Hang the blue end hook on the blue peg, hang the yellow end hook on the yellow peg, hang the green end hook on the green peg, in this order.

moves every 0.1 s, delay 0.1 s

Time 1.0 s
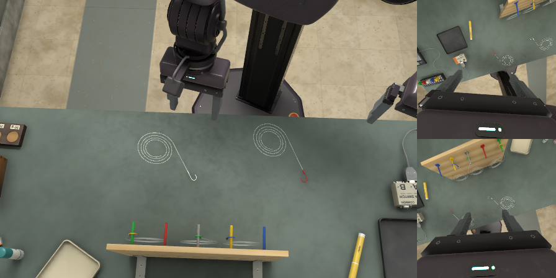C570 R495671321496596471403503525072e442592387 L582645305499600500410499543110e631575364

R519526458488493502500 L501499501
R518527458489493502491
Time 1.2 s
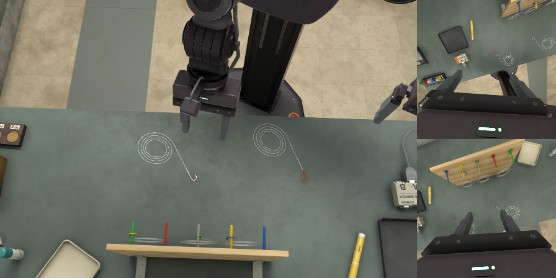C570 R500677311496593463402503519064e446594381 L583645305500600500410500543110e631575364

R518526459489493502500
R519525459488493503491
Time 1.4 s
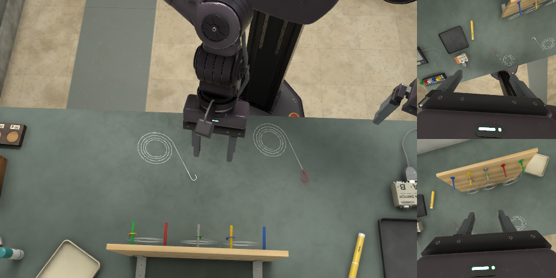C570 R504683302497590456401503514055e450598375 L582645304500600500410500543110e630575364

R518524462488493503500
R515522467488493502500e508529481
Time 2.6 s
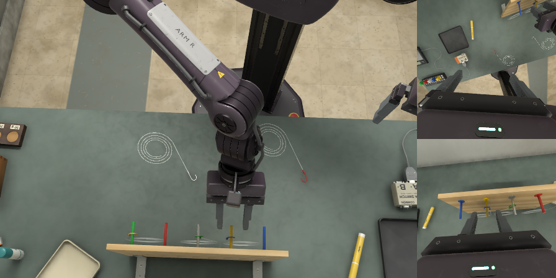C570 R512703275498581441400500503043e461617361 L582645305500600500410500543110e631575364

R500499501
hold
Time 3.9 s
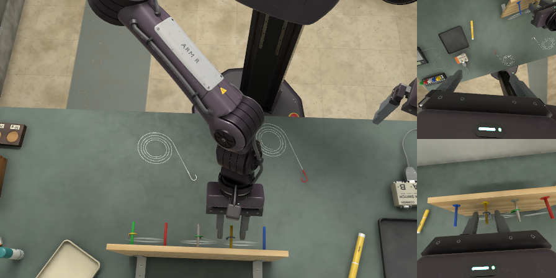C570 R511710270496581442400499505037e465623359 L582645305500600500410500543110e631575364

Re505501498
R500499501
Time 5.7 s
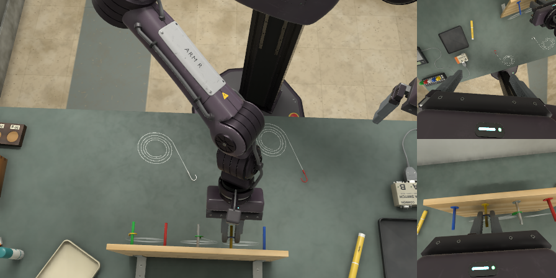C570 R511711269496581441400499505016e466623359 L582644305500600500410500543110e630575364

hold
hold
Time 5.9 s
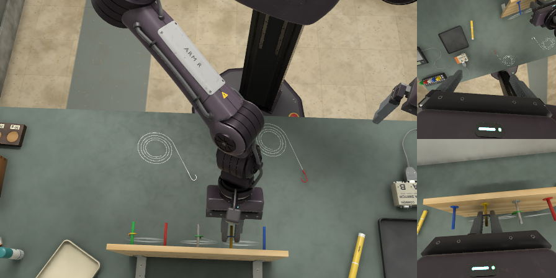C570 R511711269496581441400499505016e466623359 L582644305500600500410500543110e630575364

R501495507
R501492514
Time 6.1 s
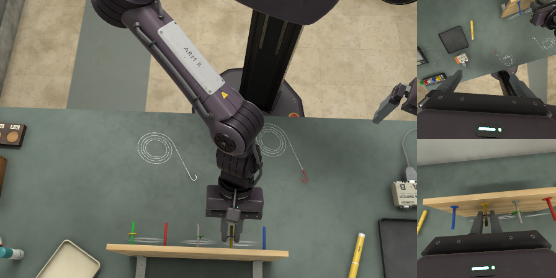C570 R511711269496581442400499505016e465622359 L582644305500600500410500543110e630575364

R500492521
R501493526e491490505
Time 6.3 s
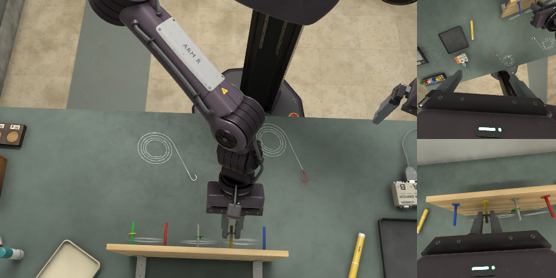C570 R511709273496581441400499505016e463620360 L582645305500600500410500543110e630575364

R504494527
R509496524
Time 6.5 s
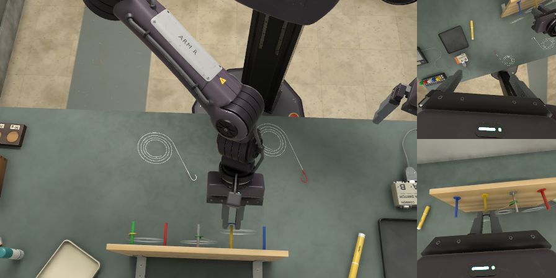C570 R512708279496581441400499505016e461618361 L582644305500600500410500543110e630575364

R521498516
R531498507e518513491
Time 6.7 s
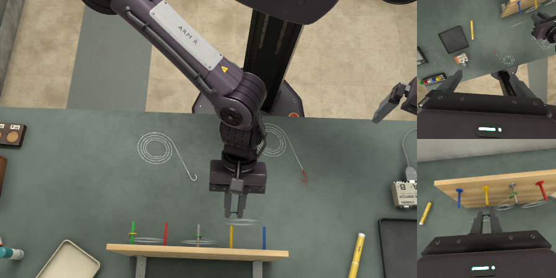C570 R514707283496581441400499505016e462618361 L582644305500600500410500543110e630575364

R533499500e521518490
R529500494500499500500e519522491
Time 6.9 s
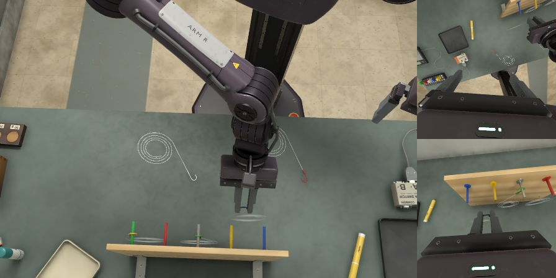C570 R522707284496581442400499505016e467622359 L582645305500600500410500543110e630575364

R518500489e514522493
R507501486e509519496
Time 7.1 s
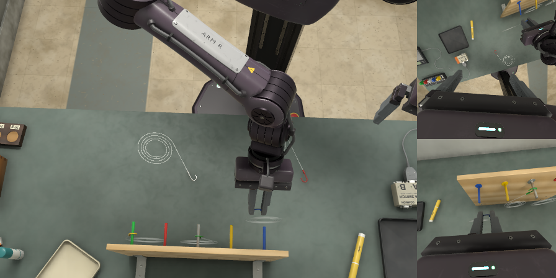C570 R528707282497581442400499504016e470626357 L582645305500600500410500543110e630575364

R501500491e505511498
R500499498
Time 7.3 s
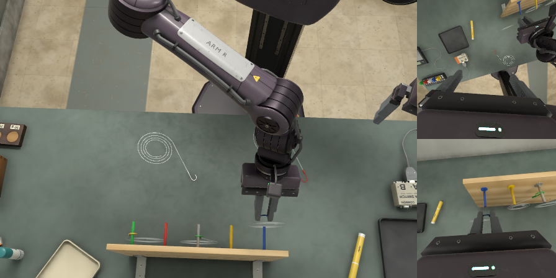C570 R529707279497581442400499504016e471628357 L582645305500600500410500543110e630575364

hold
hold
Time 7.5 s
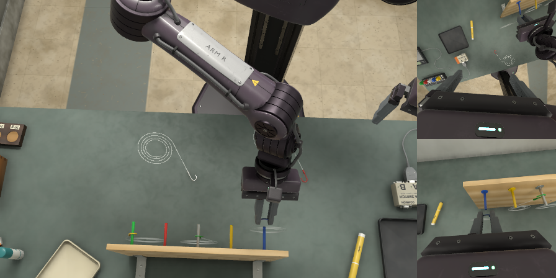C570 R529707278497581442400499504016e471629357 L582645305500600500410500543110e630575364

hold
hold
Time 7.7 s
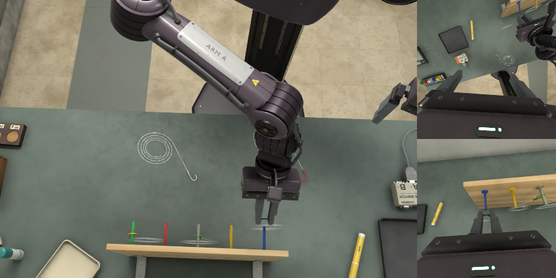C570 R529707278497581441400499504016e471629357 L582644305500600500410500543110e630575364

hold
R498501491
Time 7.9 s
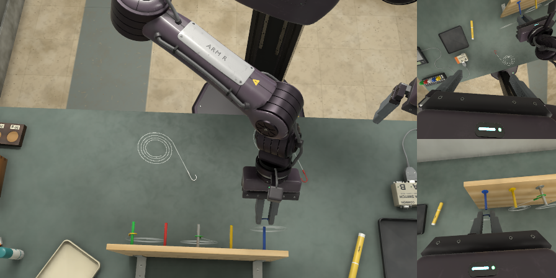C570 R529707278497581442400499504016e471629357 L582645305500600500410500543110e630575364

R498502481
R499503480
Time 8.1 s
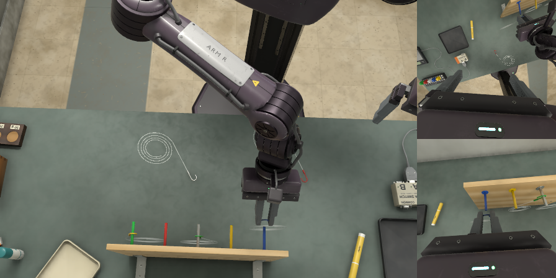C570 R529708275497581442400499504016e473630356 L582644305500600500410500543110e630575364

R500503483
R499504489
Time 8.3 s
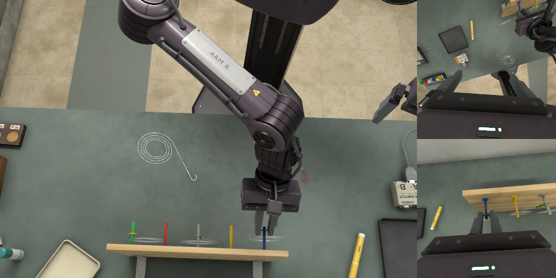C570 R529709270497581442400499504016e476631356 L582645305500600500410500543110e630575364

R499505494
R499503498
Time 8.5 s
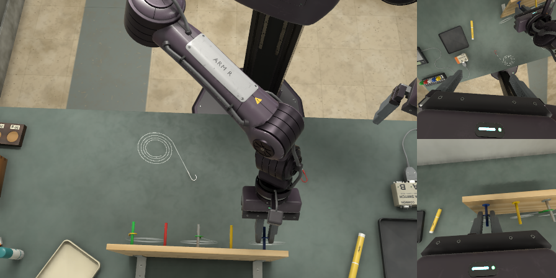C570 R529710268497581442400499504016e477632356 L582645305500600500410500543110e630575364

R499501500500500500520
hold
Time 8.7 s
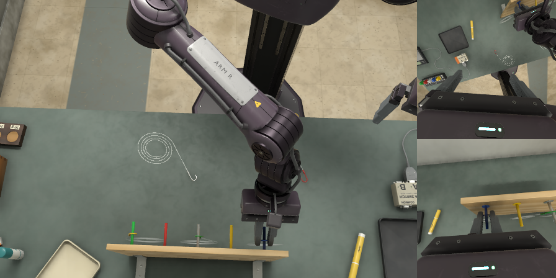C570 R528711267497581442400499504016e477633356 L582644305500600500410500543110e630575364

hold
hold
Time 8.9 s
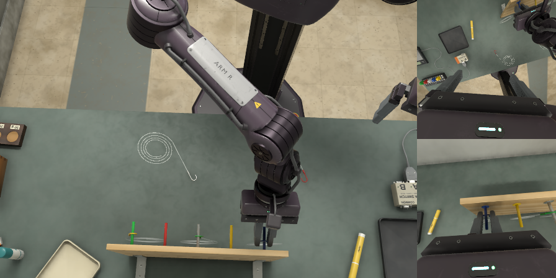C570 R528711267496581442400499504016e477633356 L582644305500600500410500543110e630575364

hold
hold
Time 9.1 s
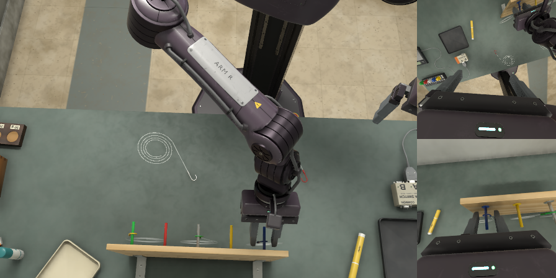C570 R528711267496581442400499504036e477633356 L582644305500600500410500543110e630575364

hold
hold
R500490511499500500503
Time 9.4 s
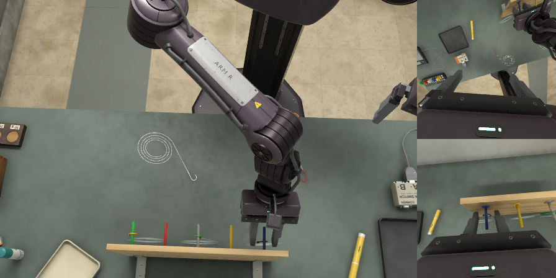C570 R528711267497581442400499504036e477633356 L582644305500600500410500543110e630575364

R500481521499500500506
R496477526500500500500e483485504
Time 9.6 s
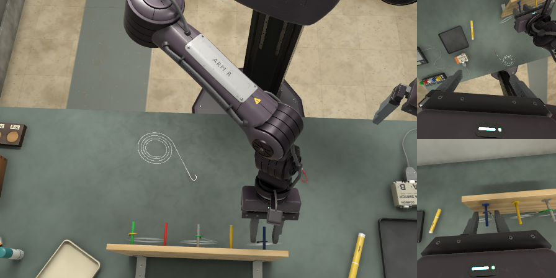C570 R529707271497581441400499504042e474630356 L582645305500600500410500543110e630575364

R489478526e481483505
R475484519499500502500
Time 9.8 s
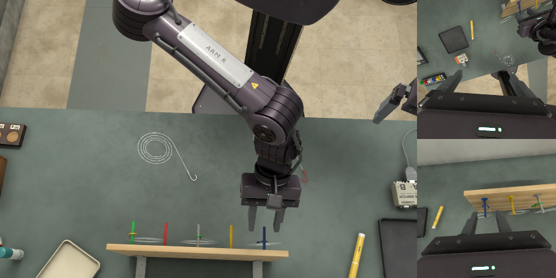C570 R528703275497581441400499504042e472629357 L582644305500600500410500543110e630575364

R462493512497500504500
R452498508497500505500
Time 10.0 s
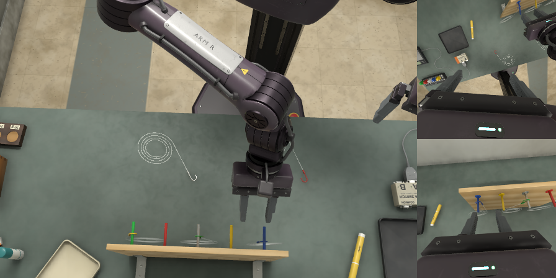C570 R519701279494579439400496504042e462625360 L582644305500600500410500543110e630575364

R447499506497500505500e465493516
R446500506497499504500e465493518
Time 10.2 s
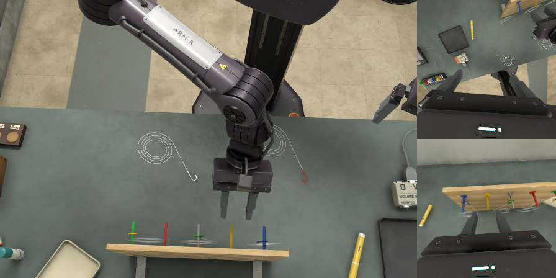C570 R510700280492578438400493504042e458624361 L582645305500600500410500543110e630575364

R447500507497499504500e465495521
R446499507496500505500e467497522
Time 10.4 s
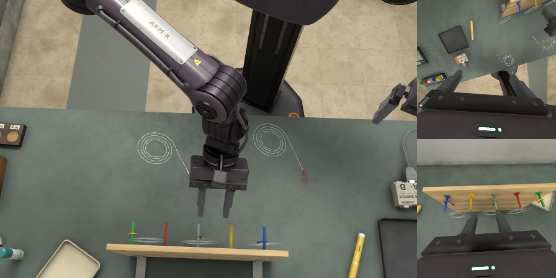C570 R496701281490576436401489503042e446622368 L582645305500600500410500543110e630575364

R447499506496500505500e469497524
R447500506497500504500e471498525
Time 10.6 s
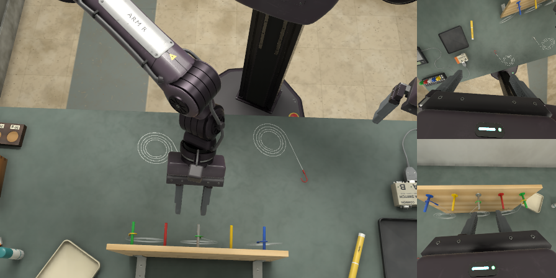C570 R484701282487573433401485504042e439621373 L582644305500600500410500543110e631575364

R448500505497500504500e473500526
R453501502497499504500e479500522
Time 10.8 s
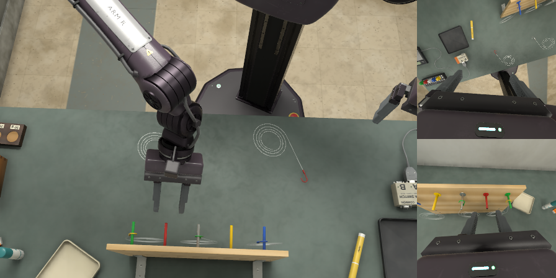C570 R472701283485571432402483504042e433621379 L582645305500600500410500543110e631575364

R462503497497499504500e487502514
R476506489e497505502
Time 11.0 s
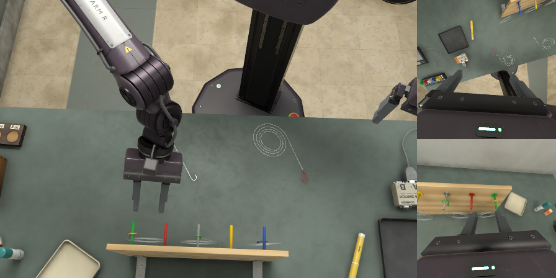C570 R464701282483570430402480503042e429621383 L582644305500600500410500543110e631575364

R488508484e504508493
R496505489e505505493
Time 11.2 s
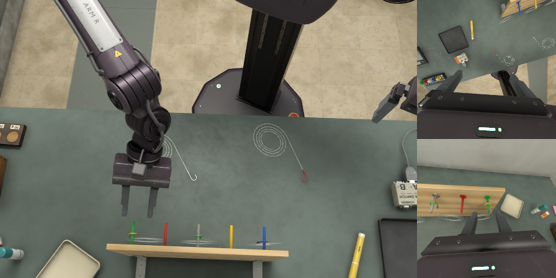C570 R461703279483569430402479503042e430622382 L582644305500600500410500543110e631575364

hold
hold
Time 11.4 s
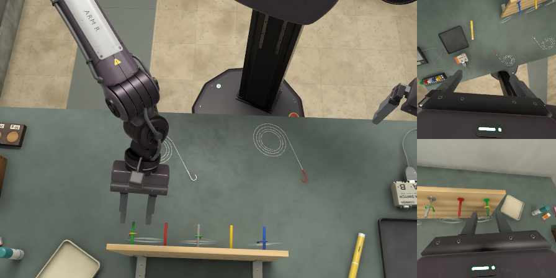C570 R460704277483569430402479503042e430623381 L582645304500600500410500543110e631575364

hold
hold
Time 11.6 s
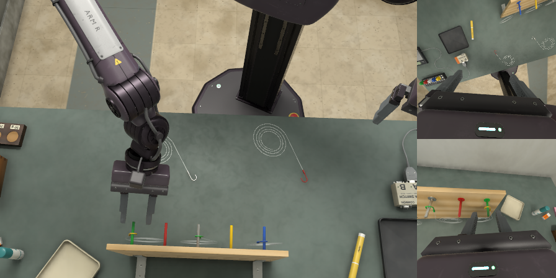C570 R461704278483569430402479503042e430623382 L582644305500600500410500543110e631575364

hold
R497506494500500500497
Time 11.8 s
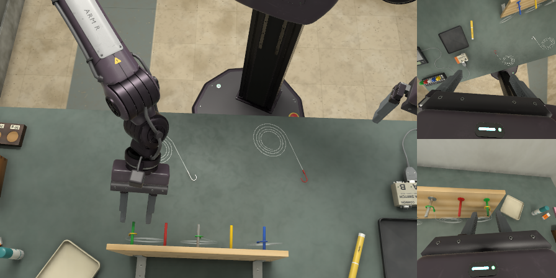C570 R460704278483569430402479504042e430623382 L582644305500600500410500543110e631575364

R495512487500500500494
R495514486
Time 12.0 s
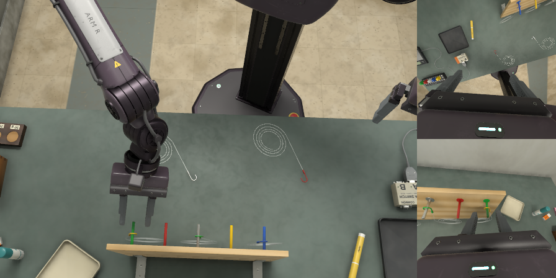C570 R459707275483569430402479504042e432625380 L582644305500600500410500543110e630575364

R496511489
R497507493499500499500
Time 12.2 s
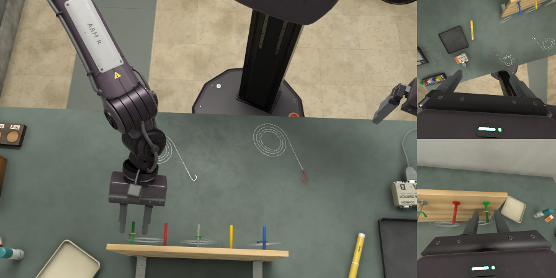C570 R458709272483569430402479504036e433627378 L582645305500600500410500543110e630575364

R498503496
hold
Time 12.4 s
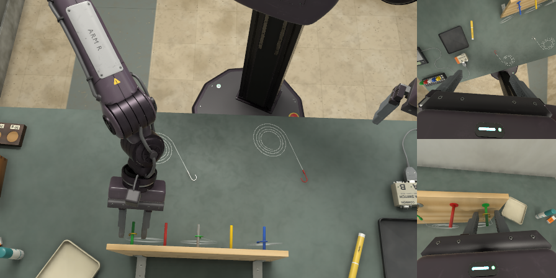C570 R458710270483569430402480504036e433628378 L582644305500600500410500543110e631575364

hold
R500499502500500500464
hold
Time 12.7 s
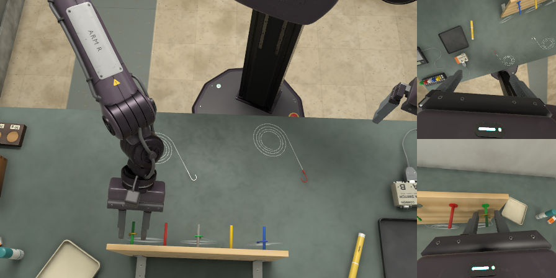C570 R458710270483569430402480504036e433628377 L582644305500600500410500543110e631575364

hold
hold
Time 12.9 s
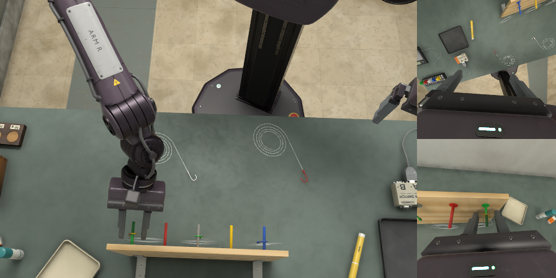C570 R458710270483569430402480504025e433628377 L582645305500600500410500543110e631575364

hold
hold
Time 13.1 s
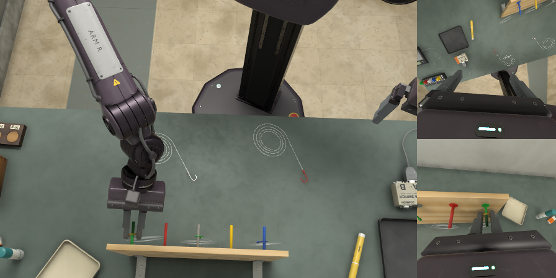C570 R458710270483569430402480504016e433628377 L582645305500600500410500543110e631575364

hold
hold
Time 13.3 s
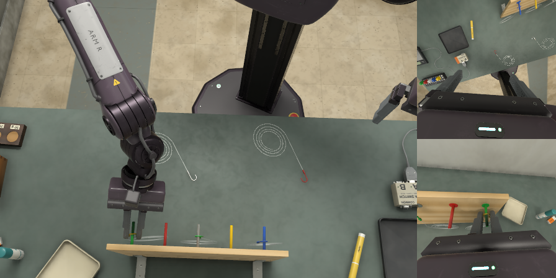C570 R458710270483569430402480504016e433628378 L582644305500600500410500543110e631575364

R500496507
R501492514e496492505
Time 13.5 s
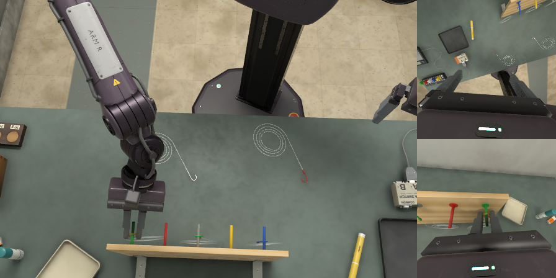C570 R458710271483569430402480504016e433627378 L582645305500600500410500543110e631575364

R501492522
R501493527
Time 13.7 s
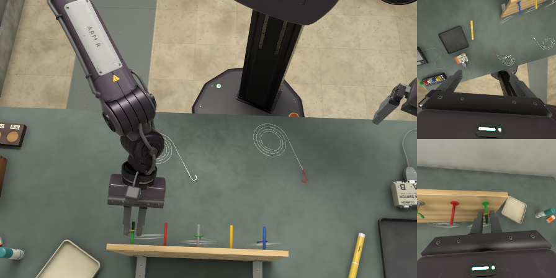C570 R459708274483569429402480504016e431625381 L582645305500600500410500543110e631575364

R505495527
R511496523
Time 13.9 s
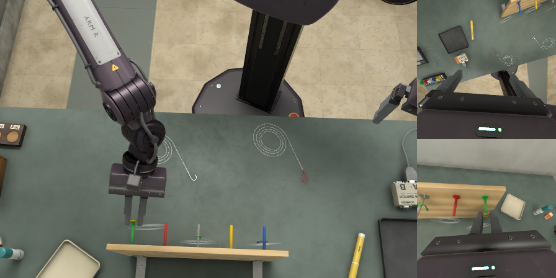C570 R459708279483569430402480504016e429624382 L582645305500600500410500543110e631575364

R524498514e506497493
R536499505
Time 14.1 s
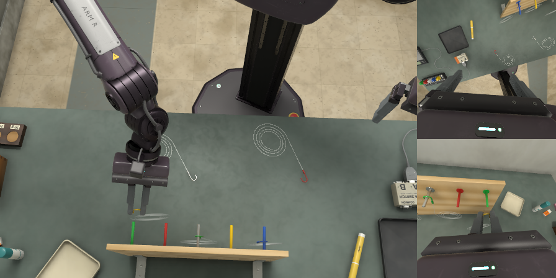C570 R462707285483569430402480504016e429623383 L582644305500600500410500543110e630575364

R546499500
R549500499e527506472
